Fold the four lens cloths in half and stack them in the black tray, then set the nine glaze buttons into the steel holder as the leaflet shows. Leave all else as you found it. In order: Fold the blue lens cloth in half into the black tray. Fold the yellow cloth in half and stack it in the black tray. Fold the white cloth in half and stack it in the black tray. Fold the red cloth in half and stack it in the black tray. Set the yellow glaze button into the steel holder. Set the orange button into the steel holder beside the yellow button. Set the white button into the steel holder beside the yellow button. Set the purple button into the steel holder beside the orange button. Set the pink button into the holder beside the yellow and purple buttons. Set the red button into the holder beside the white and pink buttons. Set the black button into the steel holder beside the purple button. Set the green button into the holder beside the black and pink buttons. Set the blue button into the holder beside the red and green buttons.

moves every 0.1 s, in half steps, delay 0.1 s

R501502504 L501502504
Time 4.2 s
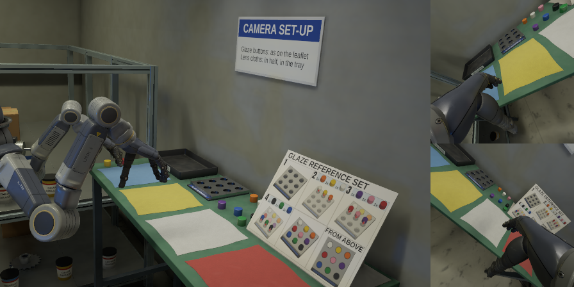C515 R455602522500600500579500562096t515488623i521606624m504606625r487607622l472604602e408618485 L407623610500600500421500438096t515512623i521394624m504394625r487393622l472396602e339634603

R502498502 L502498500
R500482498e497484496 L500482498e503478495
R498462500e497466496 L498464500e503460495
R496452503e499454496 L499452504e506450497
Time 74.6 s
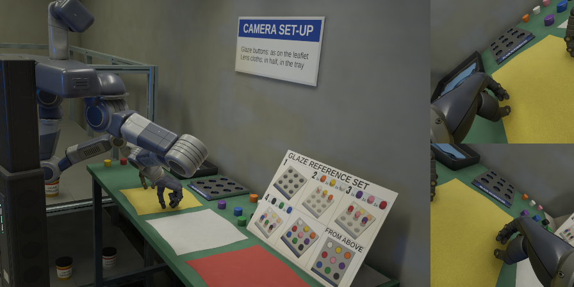C515 R468652597500600509588496548015t514526625i524556626m507556625r490540566l479539560e486580517 L444652642508600496412505452013t515475625i524450626m506444626r490460566l479461559e347637629

Ri500494500m500495500 Li500504499m500506500
Ri500494499m500495500 Lm500506499
Ri499494499m500495500 Lt500495499m500501499
Rt501506499i499498499m500499499 Lt502478494i497507497m499508495r500500498l500500499
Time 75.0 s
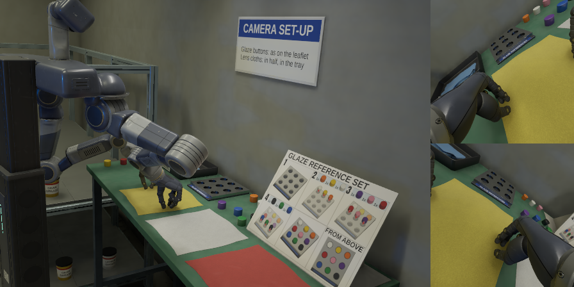C515 R468652597500600509588496548008t515526625i524549625m507550626r490540566l479539560e486580517 L444652642508600496412505452007t515475625i524454624m506451625r490460566l479461559e347637629

Rt502523494i497492497m499492496r500500498l500500499 Lt504462485i494515493m498514491r500500497l500500497
Rt504539484i495486493m498485490r500500497l500500497 Lt506455477i492518490m498518488r500500497l501500497
Rt506545476i494483490m497481487r500500497l501500497 Li493517490r500500497
Rt506538478i493482489m498484489r500500497l501501497 Lt506464480i493517490m498514491r500500497l501499498
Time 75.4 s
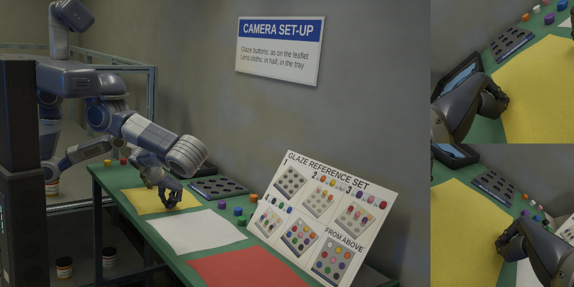C515 R468653597500600509588496547000t515540622i523545624m505543622r490540563l479539557e486581517 L444653642508600496412505452000t515460621i523457623m505458621r490460563l479461556e346637629

Rr500500497l501501498 Lr500500497l500500498
Rt506535479r500500497l500500498 Lm498514491r500500497l500500498
Rt506536478m498484490r500500497l500500498 Lt506465480m498515491r500500497l500500498
Rr500500497l500500498 Lt506465479l500499498
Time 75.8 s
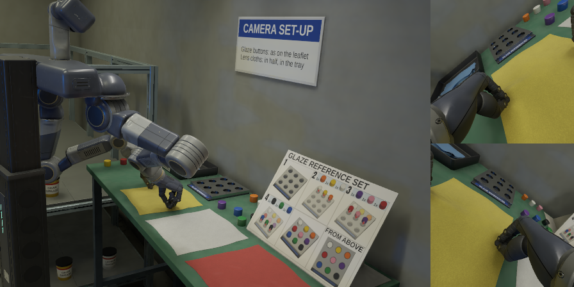C515 R468653597500600509588496547000t515541622i523545624m505542622r490540560l479540554e486581517 L444653642508600496412505452000t515459622i523456624m505458621r490460559l479460554e346637629

R498496500r500501497l500501498 L498496500t506464479m498515490r500499498l500499498
R498490502t506537478l500501498 L498488502498500502500
R498484502498500502500t505533481i494485491m498488491r500501500l500500499 L501484504t505467482i494514492m498511492
R498484502t503517493i498498498m500502499r500500503l501499502 L500484502498500502500t503483492i498502498m500498498r499500503l501501502
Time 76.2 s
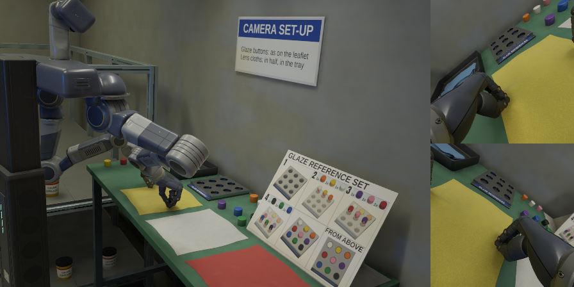C515 R468651598499600509588497547000t515541622i523545624m505541622r490541557l478541552e486580517 L444651642507600495412503452000t515460622i523456624m505459622r491459557l479459552e348637629

R498488500498500502500t501501500i501507500m501513502r500499504l500499503 L498488500498500502500t501500500i500492500m501486502r500501504l500501505
R498494500498500502500t499483502i502521502m500521503r500499507l500499507 L498494500498500502500t499517502i502479501m500479503r500501507
Rt499474502i501526501m500528503 Lt499527503i502476502m500471504
Rt499469501i501526501m500527502r499501503 Lt499531502i502468502m500473503r500500504l500500502
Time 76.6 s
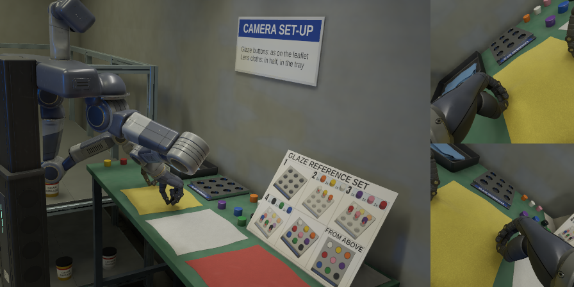C515 R468649598498600508588498547021t515528624i525565626m506564625r491540564l479539558e487579517 L444649642505600494412502452022t515472624i525436625m506436625r490460564l478460557e350637630

Rt500476501i499524500m500526501r500500502 Lt500523500i499475500m500475500
Rt500486500m500516500r500500501 Li498485499l500500502
R498502500 L498502500
R498508500 L498508500t500502500
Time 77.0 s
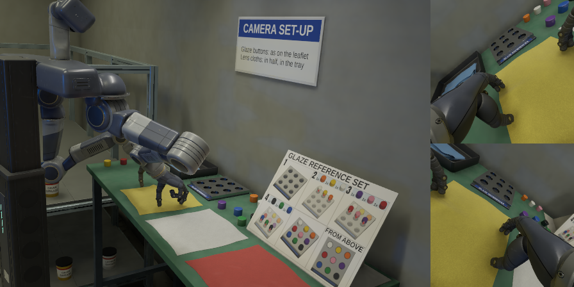C515 R468650598498600508588498547068t515505624i524588626m506589626r490540566l478539559e487579517 L444650642505600494412502452068t515495624i524411626m506412625r490460566l478460559e350637630

R496512501 L496512501
R496512501 L496512501
R498510498 L498508500l501501501
R498506498 L498506498
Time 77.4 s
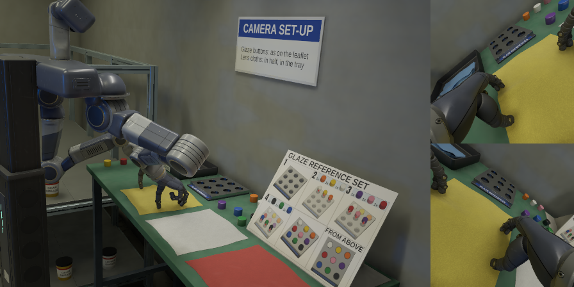C515 R468652598498600508588498548069t515505624i524589626m506589626r490540566l478539559e486580517 L444652643505600494412501452069t515495624i524411626m506411625r490460566l478461559e349637630

R498504498 L498504498
L498504498
hold
Rm500499500
Lt501500501m501500501
Rt500510501i500494500m500492500 Lt501490501i500507500m501508501
Rt500513500i500490499m500488500 Lt501487500i500511500m500512500
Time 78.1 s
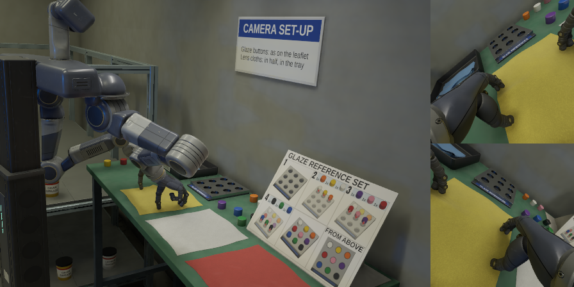C515 R468652598498600508588498548069t515505624i524589626m506589625r490540566l478539559e486580517 L444652643505600494412502452069t514495624i524411626m506411625r490460566l479461560e349637630

Ri500490499 Lt500490500i500511500m500512500
Rt500499500i500498500m500492500 Lt500501500i500500499m500504500
Rt501516498i499492499m500491498r500500499l500500499 Lt501482498i499508499m500508498r500500499l500499499
Rt503534492i498483497m499483495r500500497l501500497 Lt503464492i499516497m499516495r500500497l500500497
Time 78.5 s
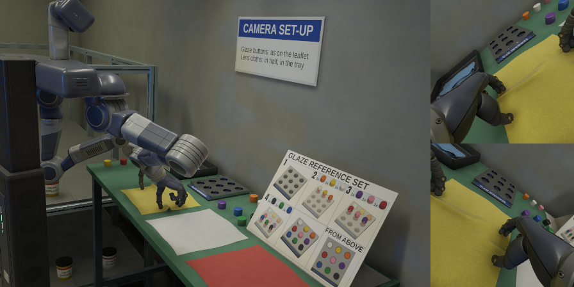C515 R468652598498600508588498548054t515511624i524579625m506581626r490540566l478539559e486580517 L444652642505600494412502452056t514491625i524421625m506420626r490460566l479461560e349637630

Rt505548485i498476495m499477493 Lt505451485i498523495m499522493
Rt504539484i498479495m499480494r500500497l501501497 Lt505458483i498522494m499520493r500500497l501500497
Rt498478506i501511503m501509504r500500502l500500502 Lt498521506i501489503m501491504r500500502l500500502
Rt497467508i502516503m501515506r500500502l500500502 Lt497536511i502484504m501483507r500500502l500500502
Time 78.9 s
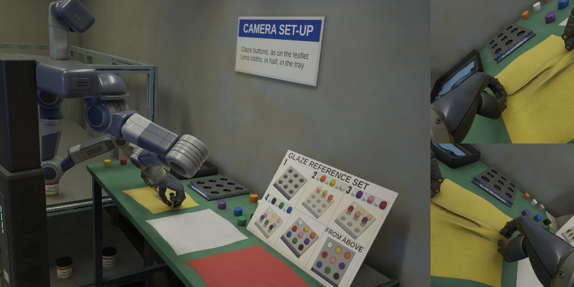C515 R469653598498600508588498547000t518547617i522561623m505561620r490540563l479540556e486581517 L445653642505600494412502452000t518449614i522439622m505442619r490460563l479461556e349637630

Rt497463507i502517503m501516505 Lt496541510i502482503m501483506
R498502500t499485502i501508501r500500502l500500501 Lt498520502i501491501r500500502l500500501
Rt499492501i500499500m500507502l500500501 Lt499514500i500500499
R498500500t499496501 L498500500500500500500i500504500
